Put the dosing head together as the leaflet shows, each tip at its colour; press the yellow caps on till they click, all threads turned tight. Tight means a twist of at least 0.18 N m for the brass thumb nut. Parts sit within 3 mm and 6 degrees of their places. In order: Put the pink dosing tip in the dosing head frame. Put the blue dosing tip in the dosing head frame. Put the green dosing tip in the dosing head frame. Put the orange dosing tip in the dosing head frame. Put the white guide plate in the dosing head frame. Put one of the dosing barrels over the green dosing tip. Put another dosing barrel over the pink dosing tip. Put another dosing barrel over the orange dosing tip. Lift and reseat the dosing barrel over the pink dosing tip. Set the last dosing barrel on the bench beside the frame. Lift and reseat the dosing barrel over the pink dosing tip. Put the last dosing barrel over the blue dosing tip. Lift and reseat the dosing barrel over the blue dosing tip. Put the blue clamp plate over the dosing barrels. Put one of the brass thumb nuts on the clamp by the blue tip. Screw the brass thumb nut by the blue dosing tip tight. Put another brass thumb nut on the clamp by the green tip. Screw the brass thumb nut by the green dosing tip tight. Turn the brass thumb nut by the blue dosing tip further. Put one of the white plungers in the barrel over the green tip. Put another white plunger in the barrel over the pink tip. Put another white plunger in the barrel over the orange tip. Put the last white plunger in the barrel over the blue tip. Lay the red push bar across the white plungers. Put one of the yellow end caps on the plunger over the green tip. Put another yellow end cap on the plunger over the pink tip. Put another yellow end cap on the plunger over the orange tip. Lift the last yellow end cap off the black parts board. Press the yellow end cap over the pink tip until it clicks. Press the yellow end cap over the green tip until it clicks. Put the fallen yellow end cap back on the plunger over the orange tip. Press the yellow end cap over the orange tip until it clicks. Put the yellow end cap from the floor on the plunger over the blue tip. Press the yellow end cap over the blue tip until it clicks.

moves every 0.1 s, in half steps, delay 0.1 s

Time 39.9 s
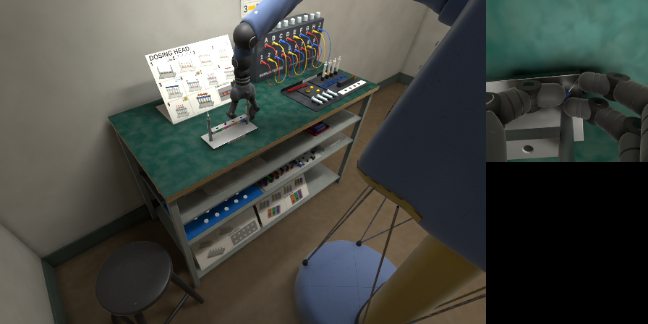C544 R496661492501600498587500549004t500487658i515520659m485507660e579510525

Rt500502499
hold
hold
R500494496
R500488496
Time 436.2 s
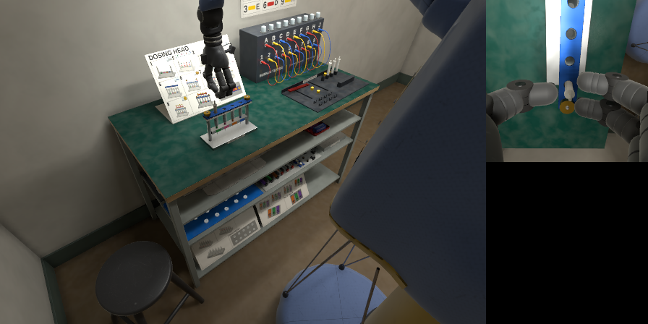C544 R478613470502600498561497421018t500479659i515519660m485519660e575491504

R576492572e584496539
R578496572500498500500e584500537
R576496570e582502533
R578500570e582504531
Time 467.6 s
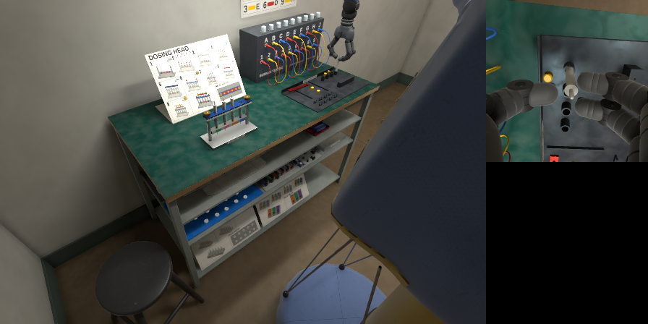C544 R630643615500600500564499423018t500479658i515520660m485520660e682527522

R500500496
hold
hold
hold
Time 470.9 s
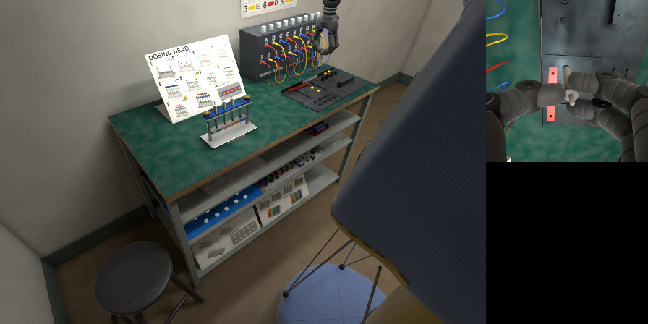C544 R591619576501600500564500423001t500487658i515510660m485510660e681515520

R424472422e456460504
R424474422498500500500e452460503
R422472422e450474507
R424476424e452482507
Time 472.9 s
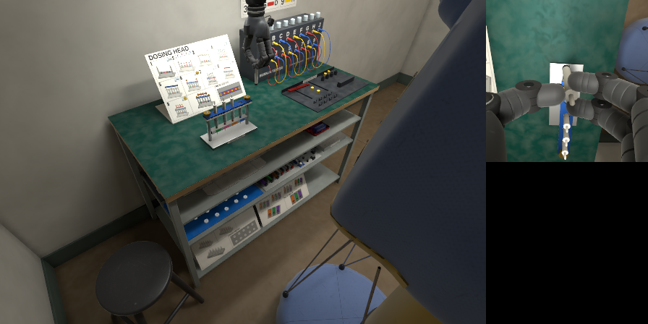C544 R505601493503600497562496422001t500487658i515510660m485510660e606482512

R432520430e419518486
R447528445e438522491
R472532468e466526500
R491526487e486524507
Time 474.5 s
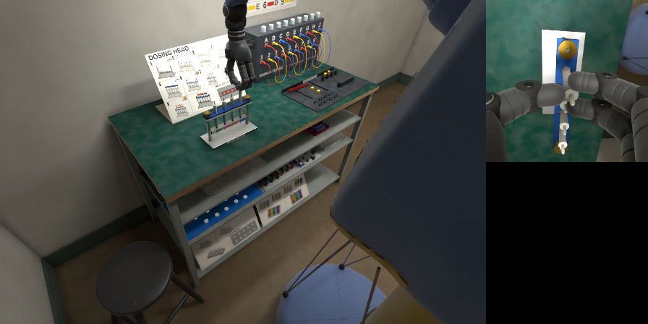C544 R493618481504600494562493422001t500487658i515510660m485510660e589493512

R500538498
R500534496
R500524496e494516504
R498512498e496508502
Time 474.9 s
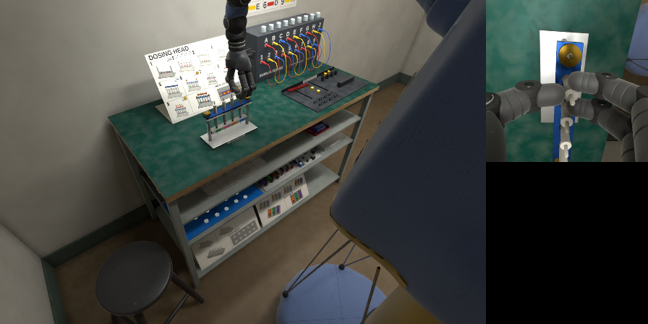C544 R493626481504600494562493422001t500487658i515510660m485510660e587497513

Re498506502
hold
hold
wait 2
R502500496
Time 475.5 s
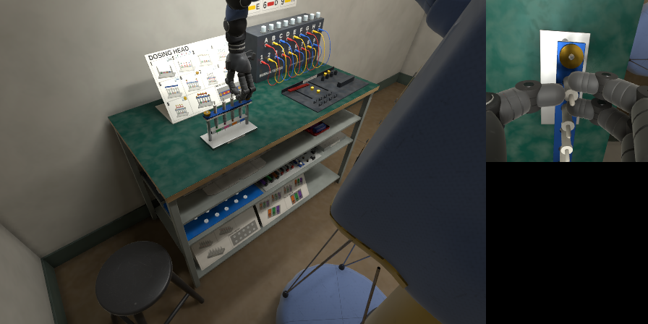C544 R493626481504600495562493422001t500487658i515510660m485510660e587497513

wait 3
R500498498i500499499m500498499
Rt500498500i500503500m500503500
R500496498t500494501i500508501m500508501
R500492496t500492501i500509501m500509501
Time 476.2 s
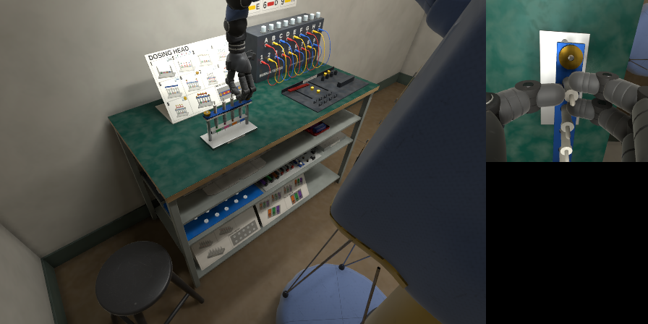C544 R493626481504600495562493422005t500485658i515513660m485513660e587497513

R498486496i500508501m500508501
R500476498i500504500m500504500
R500456498t500499500m500501500
R498442496
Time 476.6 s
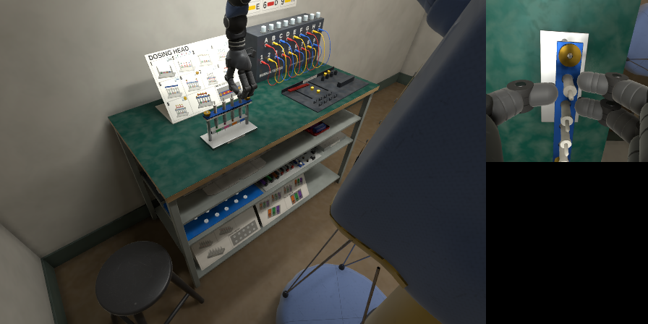C544 R493621481504600495562494422018t500479659i515520660m485520660e589494512

R498460496
R500486496
hold
hold
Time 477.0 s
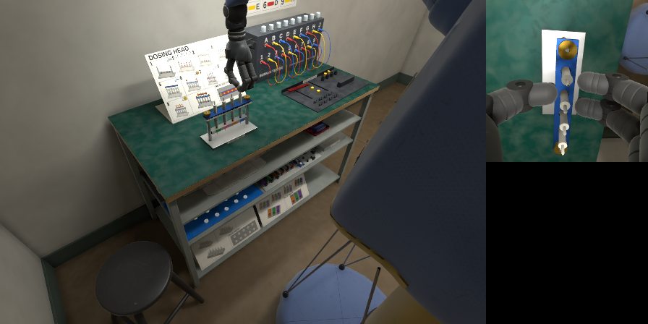C544 R493616481504600495562493422018t500479659i515520660m485520660e590492512

Rt500498503i500503503m500503503
Rt500483514i500517513m500517513
Rt500458521i500543520m500543520
Rt500443516i500557515m500557515
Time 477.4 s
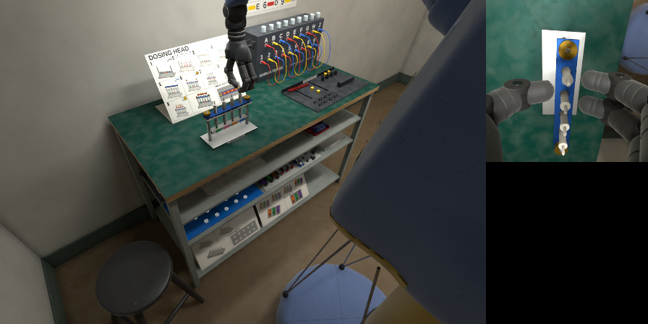C544 R493616481504600495562493422054t500461673i515538674m485538674e590492512

Rt500452505i500551504m500551504
Rt500468497i500530498
Rt500485496i500514497m500514497
hold
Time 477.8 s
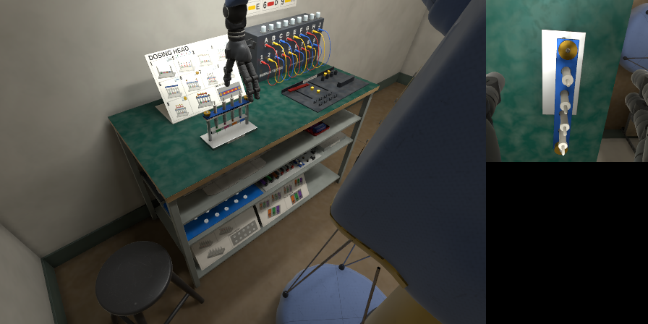C544 R493616481504600495562493422152t500410678i515588679m485588679e590492512

hold
R504480502t500504500i500495500m500495500
R510464509t500505500i500495500m500495500e520480499
R529460528t500505500i500495500m500496500e544478506
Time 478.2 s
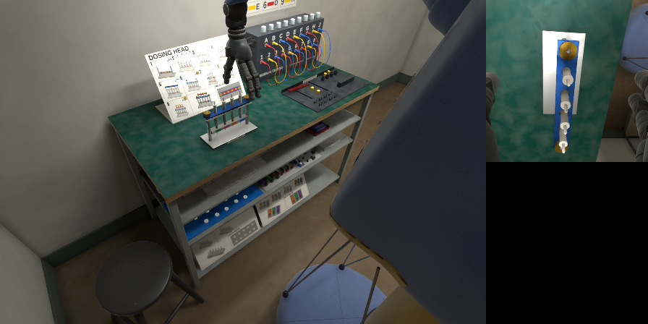C544 R494612482503600495562494422150t500412677i515585678m485585679e592489511

R549468549500500502500t500504500i500496500m500496500e563488515
R560482567t500503500i500496500m500496500e577498522
R566498572t500503500i500496500m500496500e575508524
R564508572500500500500t500503500i500496500m500496500e573516524
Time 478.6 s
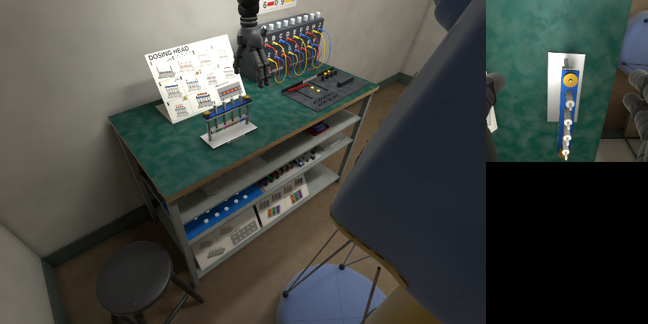C544 R507609496502600494562494422141t500417677i515580678m485581679e608488515

R564512572502500502500t500503500i500496500m500496500e573514520
R564518570t500503500i500496500m500496500
R566520570502500502500t500503499i500496499m500497499
R566524570t500503499i500496499m500497499
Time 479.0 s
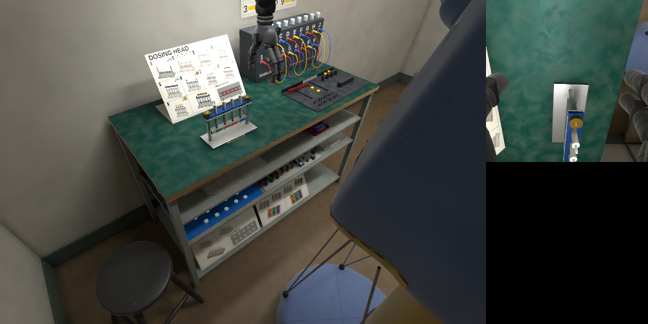C544 R521613513500600495562496422132t500421677i515575678m485576679e625492520

R564524570500500502500t500503500i500496500m500496500e563524513
R564528570t500504500i500495500m500495500e561522511
R562528568502500502500t500504500i500494500m500495500e560524509
R560528567t500504500i500495500m500495500
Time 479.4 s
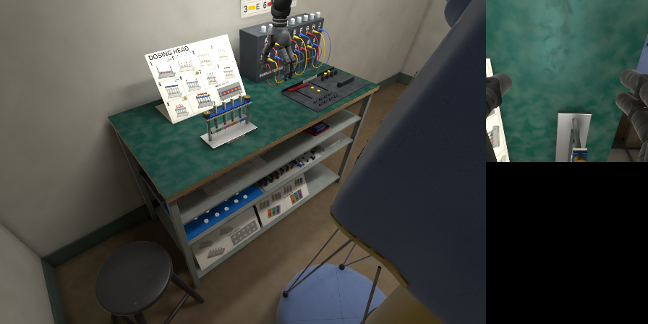C544 R536620529498600494563497422121t500426677i515569678m485570678e640496522

R562530568502500502500t500503500i500495500m500495500e561548513
R562532568t500503500i500494500m500495500e567560516
R564534568502500502500t500504500m500495500
R562534568502500502500t500504500i500495500m500495500
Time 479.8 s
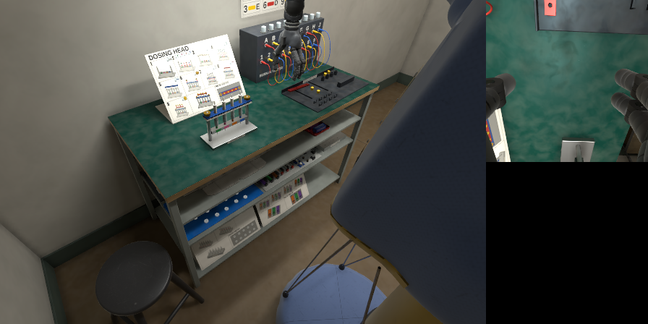C544 R550627545497600494563498422112t500429677i515563678m485565678e653506525

R561536565502500502500t500505500i500494500m500495500
R559536565t500504500i500494500m500495500e544542504
R559538565502500502500t500504500i500494500m500495500e542554506
R555542559t500504500i500495500m500495500
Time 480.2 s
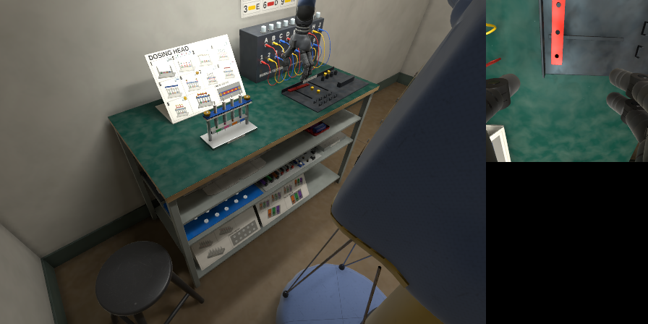C544 R563636560495600495563499422100t500434677i515556678m485559678e664516525

R549542551t500505500i500495500m500495500
R532534534t500505500i500495500m500495500
R515528515t500505500i500495500m500495500e506530504
R504514502t500505500i500495500m500495500
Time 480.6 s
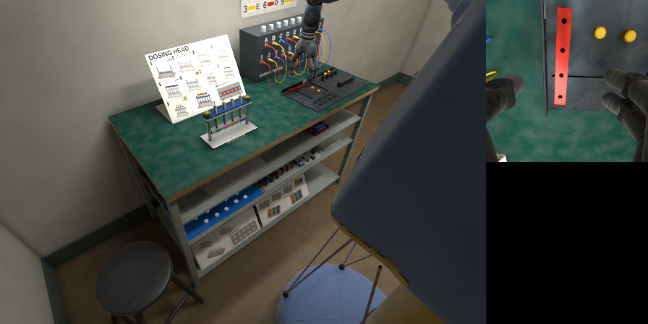C544 R571645569495600495563499422089t500440677i515551678m485553678e667522526

Rt500504500i500495500m500495500
Rt500504500i500495500m500495500
Rt500505500i500495500m500495500
Rt500505500i500495500m500495500
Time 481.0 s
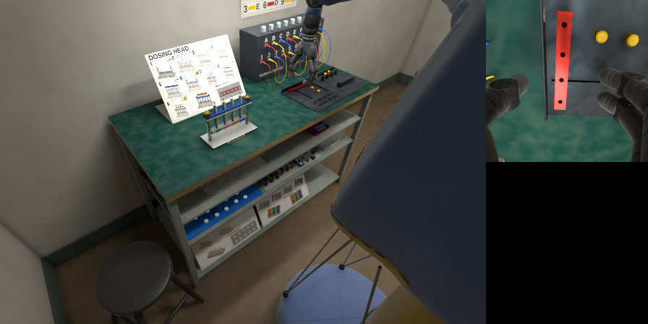C544 R571646569495600495563499422078t500445677i515545678m485548678e667523526

Rt500505500i500495500m500495500
R498496498t500505500i500495500m500495500
Rt500505500i500495500m500495500
R498494498t500505500i500495500m500495500
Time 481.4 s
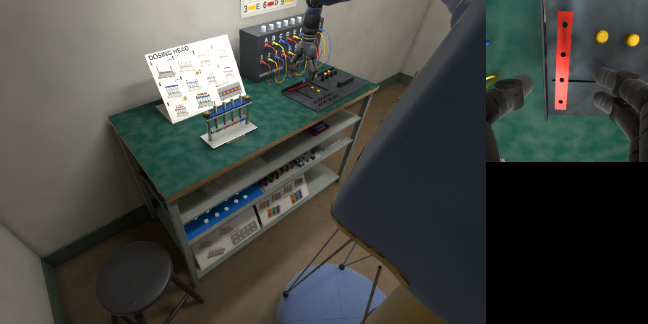C544 R571646569495600495563500422067t500451677i515539678m485542678e667523526

Rt500505500i500495500m500495500
R500496498t500505500i500495500m500495500
Rt500505500i500495500m500495500
Rt500505500i500495500m500495500
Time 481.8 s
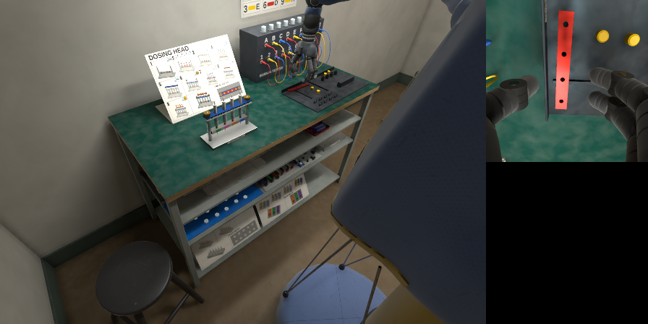C544 R571646569495600495563500422055t500457677i515534678m485536678e667522526

Rt500505500i500495500m500495500
Rt500505500i500495500m500495500
Rt500505500i500495500m500495500
Rt500505500i500495500m500495500
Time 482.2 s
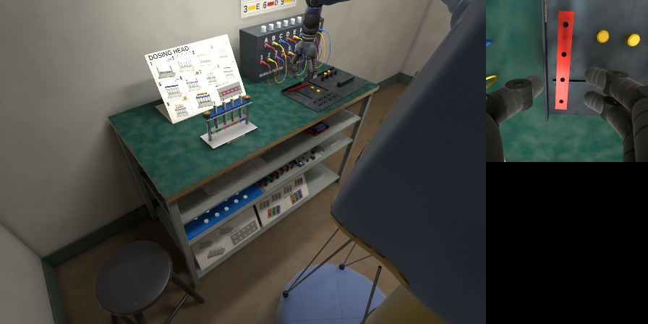C544 R571646569495600495563500422043t500463677i515528678m485530678e667522526

Rt500505500i500495500m500495500
Rt500505500i500495500m500495500
Rt500505500i500495500m500495500
Rt500505500i500495500m500495500
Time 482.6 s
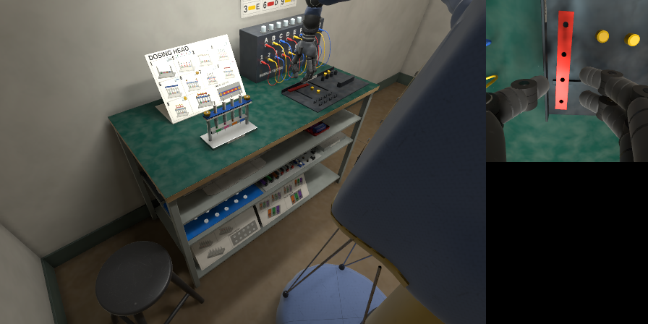C544 R571646569495600495563500422031t500469677i515522678m485525678e667522526

Rt500505500i500495500m500495500
Rt500505500i500495500m500495500
Rt500505500i500495500m500495500
Rt500505500i500495500m500495500
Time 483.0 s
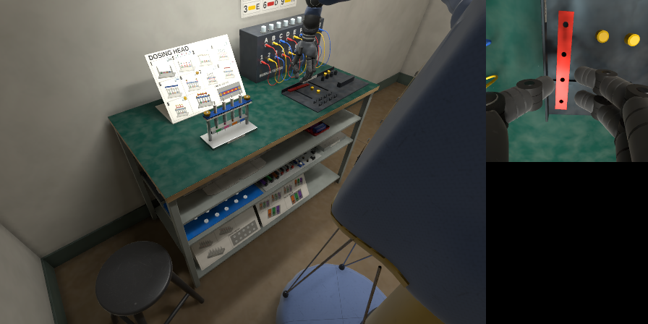C544 R571646569495600495563500422020t500475677i515516678m485519678e667522526

Rt500505500m500495500
Rt500505500m500495500
Rt500505500
Rt500505500
